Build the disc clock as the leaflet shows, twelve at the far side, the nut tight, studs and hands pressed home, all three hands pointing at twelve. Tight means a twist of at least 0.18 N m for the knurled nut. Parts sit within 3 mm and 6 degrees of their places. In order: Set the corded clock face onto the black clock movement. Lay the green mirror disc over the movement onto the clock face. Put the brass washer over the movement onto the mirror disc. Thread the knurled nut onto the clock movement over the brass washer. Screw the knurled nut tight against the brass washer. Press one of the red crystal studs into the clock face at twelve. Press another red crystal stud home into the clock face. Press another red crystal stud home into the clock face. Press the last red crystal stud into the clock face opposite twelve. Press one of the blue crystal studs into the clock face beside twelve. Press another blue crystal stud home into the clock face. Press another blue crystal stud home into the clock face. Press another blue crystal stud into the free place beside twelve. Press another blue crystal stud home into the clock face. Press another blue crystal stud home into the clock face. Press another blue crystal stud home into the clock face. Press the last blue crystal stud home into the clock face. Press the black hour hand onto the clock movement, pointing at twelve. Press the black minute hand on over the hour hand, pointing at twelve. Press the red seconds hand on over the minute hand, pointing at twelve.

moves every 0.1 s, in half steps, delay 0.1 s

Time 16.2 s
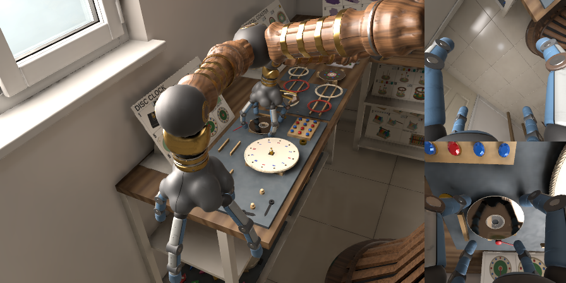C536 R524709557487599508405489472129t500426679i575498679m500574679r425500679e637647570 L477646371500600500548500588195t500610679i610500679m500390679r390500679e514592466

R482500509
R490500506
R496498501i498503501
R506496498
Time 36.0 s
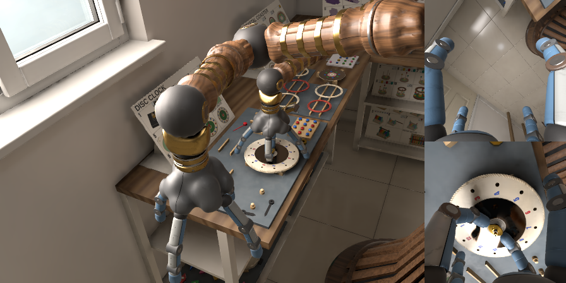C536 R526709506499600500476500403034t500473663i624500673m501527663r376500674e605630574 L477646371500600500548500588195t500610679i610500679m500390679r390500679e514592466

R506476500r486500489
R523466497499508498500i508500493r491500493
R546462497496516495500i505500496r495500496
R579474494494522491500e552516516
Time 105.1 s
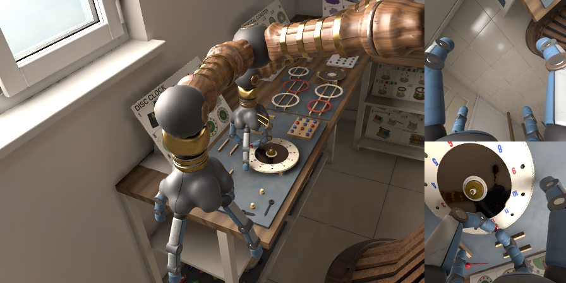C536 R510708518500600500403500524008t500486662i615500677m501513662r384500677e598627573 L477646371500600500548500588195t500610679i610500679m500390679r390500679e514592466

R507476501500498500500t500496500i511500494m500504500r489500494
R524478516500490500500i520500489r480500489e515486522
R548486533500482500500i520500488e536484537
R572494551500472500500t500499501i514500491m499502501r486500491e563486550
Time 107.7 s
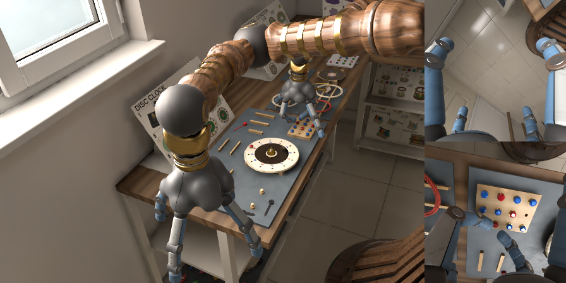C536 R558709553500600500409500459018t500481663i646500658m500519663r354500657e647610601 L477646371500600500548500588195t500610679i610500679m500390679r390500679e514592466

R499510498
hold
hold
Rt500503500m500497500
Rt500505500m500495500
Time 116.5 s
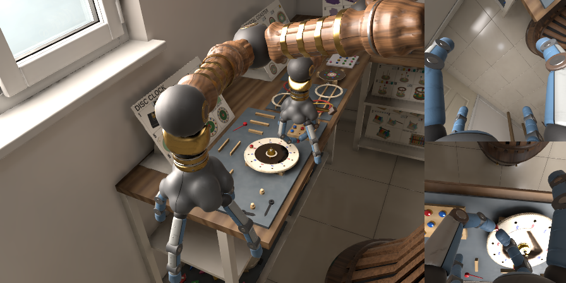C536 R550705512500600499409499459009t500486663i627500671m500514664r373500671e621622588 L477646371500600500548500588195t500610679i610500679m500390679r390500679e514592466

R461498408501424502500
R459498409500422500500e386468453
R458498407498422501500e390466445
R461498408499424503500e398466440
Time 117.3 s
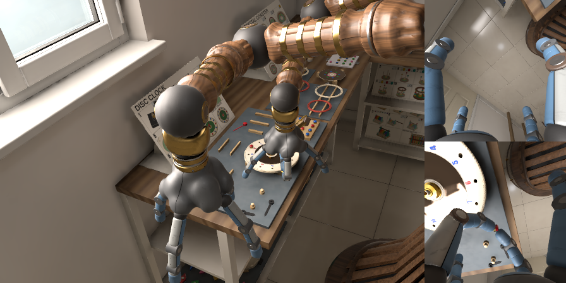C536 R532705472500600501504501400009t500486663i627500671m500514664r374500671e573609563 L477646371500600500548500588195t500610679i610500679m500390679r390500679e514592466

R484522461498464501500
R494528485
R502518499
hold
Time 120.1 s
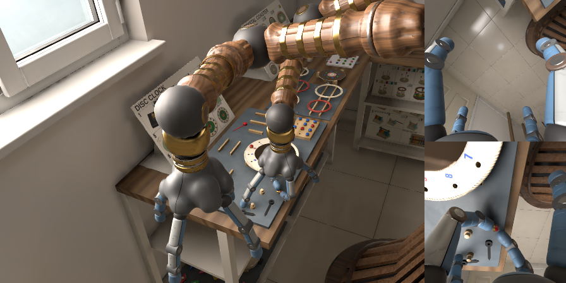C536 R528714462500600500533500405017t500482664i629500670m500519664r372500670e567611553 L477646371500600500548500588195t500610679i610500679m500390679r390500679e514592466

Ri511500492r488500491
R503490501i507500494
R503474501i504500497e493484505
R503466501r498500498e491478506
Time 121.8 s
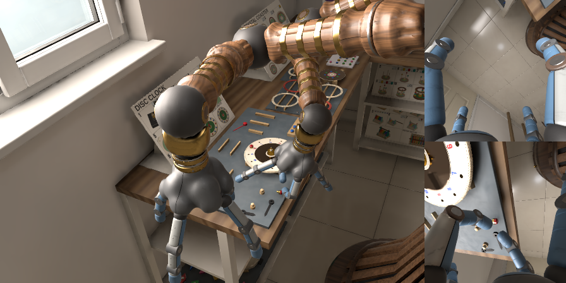C536 R530708461468593515495514401021t500479663i646500658m500520663r354500657e568616550 L477646371500600500548500588195t500610679i610500679m500390679r390500679e514592466

R522508489500542558500
R519506493497530546500i500500499
R513504495497518531500
R506502500500508515500i501500499
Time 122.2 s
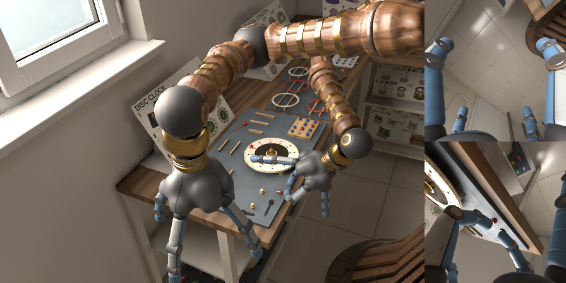C536 R533709459440575528462503408021t500479663i645500658m500520663r354500657e574630540 L477646370500600500548500588195t500610679i610500679m500390679r390500679e514592466

Ri503500497
R503498501501500502500i503500497
Ri505500496
R502500499
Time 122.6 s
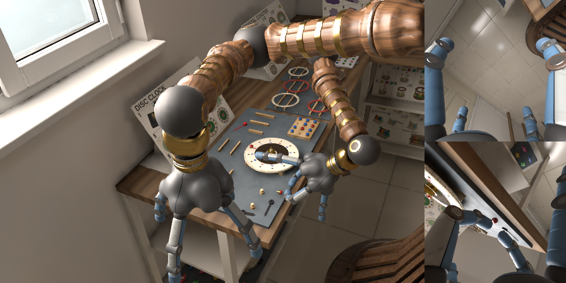C536 R533709459436570530458500409021t500479663i642500661m500520663r354500657e575632538 L477646371500600500548500588195t500610679i610500679m500390679r390500679e514592466

R493508505i505500496
R486516508e495494504
R485520510e495492504
R487518510
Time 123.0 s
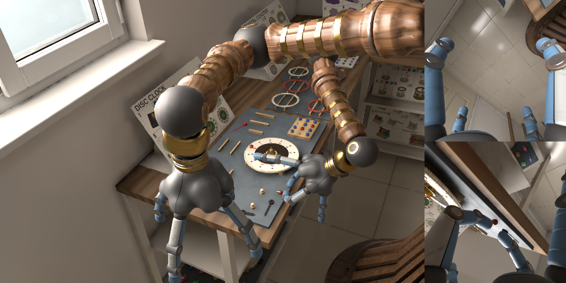C536 R531711460435570530458500409021t500479663i646500658m500520663r354500657e575632538 L477646371500600500548500588195t500610679i610500679m500390679r390500679e514592466

R490512506
R493508505
hold
hold
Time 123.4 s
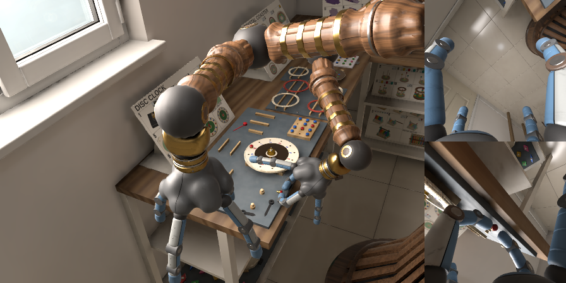C536 R528714461436570530458500409021t500479663i646500657m500520663r354500657e575632539 L477646371500600500548500588195t500610679i610500679m500390679r390500679e514592466

Rt500502500m500498500
Rt500505500m500495500
hold
Rt500505500m500495500
Rt500505500m500495500
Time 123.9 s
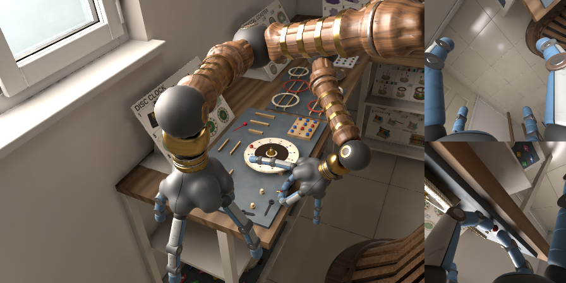C536 R528714462436570530458500409013t500484663i646500657m500516663r354500657e575632539 L477646371500600500548500588195t500610679i610500679m500390679r390500679e514592466

Rt500505500m500495500
Rt500505500m500495500
Rt500501499i499500501m500497498r501500501
Rt500502497i495500504m500495495r506500505
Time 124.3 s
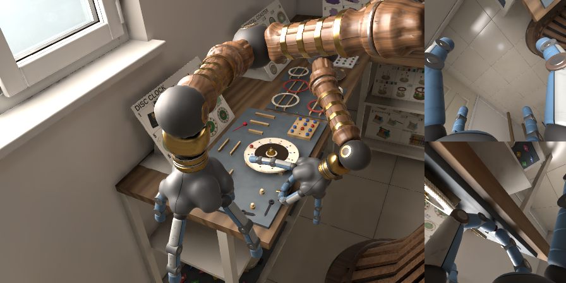C536 R528714462436570530458500409006t500488664i646500657m500513665r354500657e575632539 L477646371500600500548500588195t500610679i610500679m500390679r390500679e514592466

Ri493500506r508500506
Rt500505497i492500506m500494496r508500506
Ri492500506r507500506
Ri492500506r506500504
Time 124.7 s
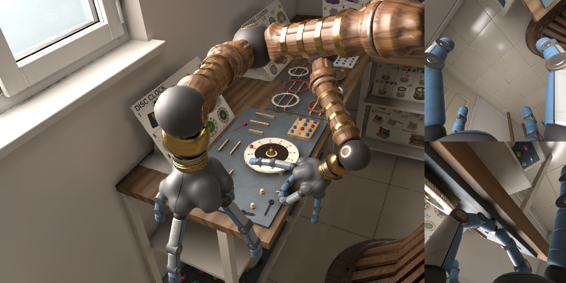C536 R528714462436570530458500409006t500487664i638500664m500513664r362500664e575632539 L477646371500600500548500588195t500610679i610500679m500390679r390500679e514592466

Ri492500505m500493496r507500505
R502490499i493500505r508500505
R502482499
R501482502512490493500i496500502r504500503
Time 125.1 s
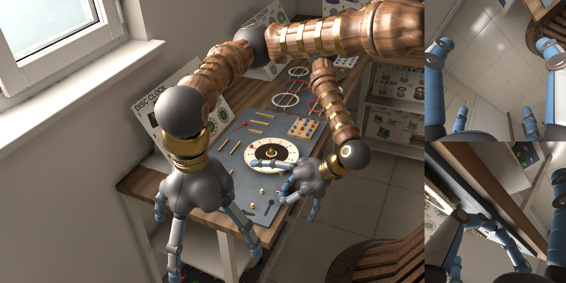C536 R528713461436570530458500409006t500488664i630500669m500513664r369500669e574632539 L477646371500600500548500588195t500610679i610500679m500390679r390500679e514592466

R501486502526476485500
R502486499539464478500
R501486497549454472500e439438466
R502484499554450468500e436430459
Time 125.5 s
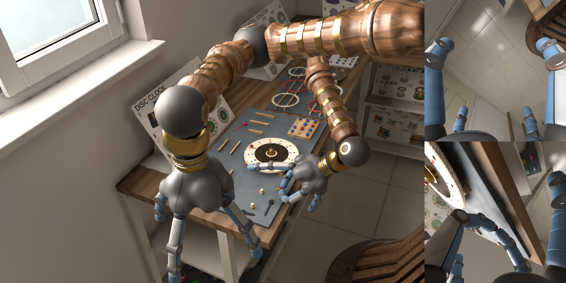C536 R528710462437571532475520405006t500488664i626500672m500513664r373500672e568625536 L477646371500600500548500588195t500610679i610500679m500390679r390500679e514592466

R502482499555448465500e441430455
R502482499553448466500e447430454
R500482500552448464500e453432452
R500484500552450462500e456432451
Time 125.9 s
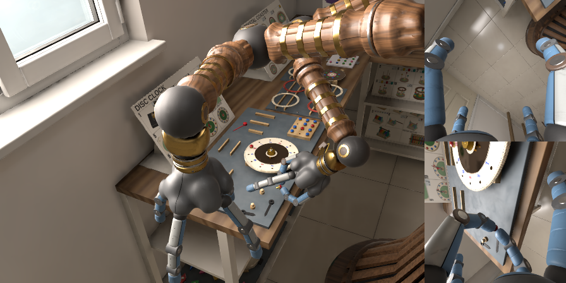C536 R528707461441571537521558421006t500488664i626500671m500513664r373500672e555610526 L477646370500600500548500588195t500610679i610500679m500390679r390500679e514592466

R502484499551450460500
R502482499551448460500
R502482499548448459500
R502484499548448459500
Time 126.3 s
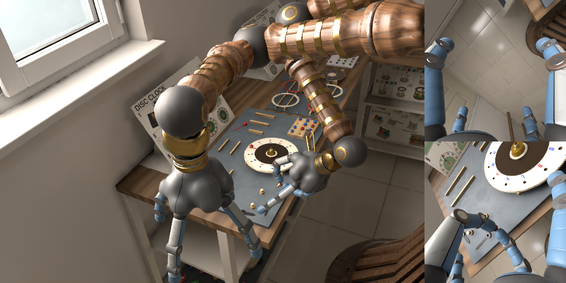C536 R528704461445572543563569465006t500488664i626500671m500513664r373500672e547596515 L477646371500600500548500588195t500610679i610500679m500390679r390500679e514592466

R502484499547448457500
R502482499547450455500e484442448
R502482499545450456500
R498486501544450454500
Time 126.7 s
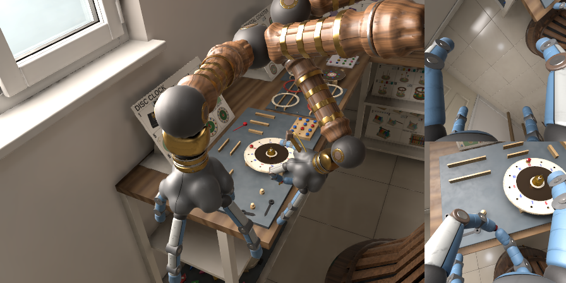C536 R528700461450571549586548518006t500488664i626500671m500513664r373500672e543583503 L477646371500600500548500588195t500610679i610500679m500390679r390500679e514592466

R496490501542452455500e496476474
R497510503533460463500e501508493
R497534503522472474500e507540506
R499544503512484487500e511558511
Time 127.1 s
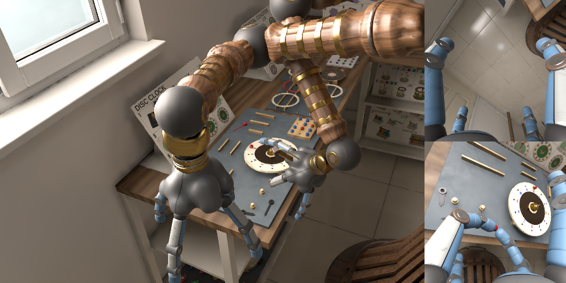C536 R528700462454571554581509558006t500488664i626500671m500513664r373500672e542578497 L477646370500600500548500588195t500610679i610500679m500390679r390500679e514592466

R501542502505494496500e511552511
R503534501
R504528500
R502520499
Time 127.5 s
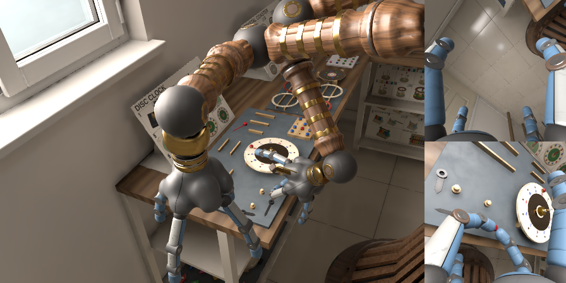C536 R527709462455570555577499564006t500488664i626500671m500513664r373500672e544588498 L477646371500600500548500588195t500610679i610500679m500390679r390500679e514592466

R503512501
R503504501
hold
hold
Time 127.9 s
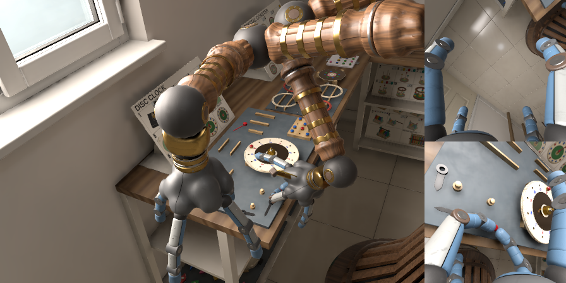C536 R527712462455570555577500564006t500488664i626500671m501513664r373500672e544591497 L477646370500600500548500588195t500610679i610500679m500390679r390500679e514592466

R503498501
hold
hold
hold
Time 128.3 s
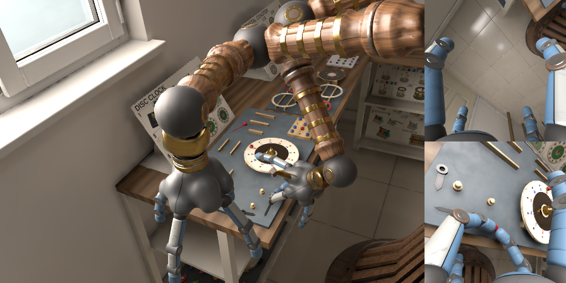C536 R527712462455570555577500564006t500488664i626500671m501513664r373500672e544591497 L477646371500600500548500588195t500610679i610500679m500390679r390500679e514592466

Rt500503498m499495496
Rt500501499m500498499
Rt500499500m500501500
Rt500498500m500502500
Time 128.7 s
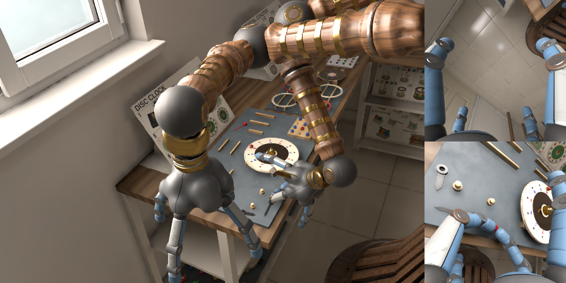C536 R527712462455570555577500564006t500487664i626500671m501513664r373500672e544591497 L477646371500600500548500588195t500610679i610500679m500390679r390500679e514592466

Rt500497500m500503500
Rt500495500i507500496m500505500r494500496
Rt500493499i512500492m500507499r488500491
Rt500495499i513500491m499505499r485500489
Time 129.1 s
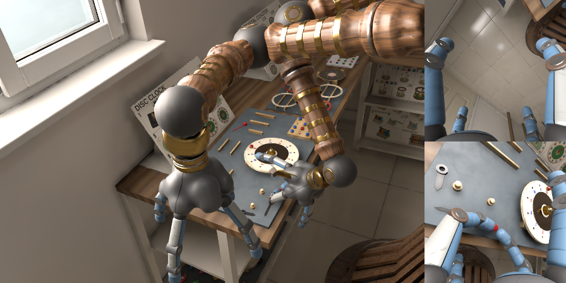C536 R527712462455570555577500564012t500484664i627500671m501516664r372500671e544591497 L477646371500600500548500588195t500610679i610500679m500390679r390500679e514592466

Ri512500492r488500491
Ri508500494r492500494
R504496499i506500496r496500496
R510488492r498500498
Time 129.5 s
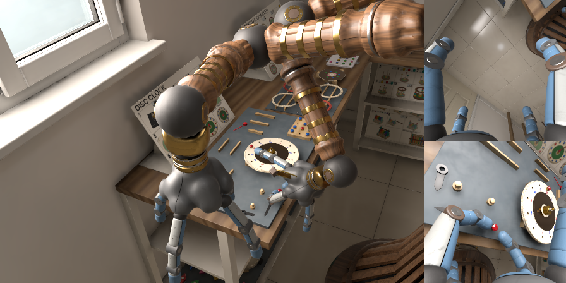C536 R527712462455570555577500564022t500479663i643500660m500521663r357500660e544591497 L477646371500600500548500588195t500610679i610500679m500390679r390500679e514592466

R517480484
R519476482
R515480483i501500499
R509488490
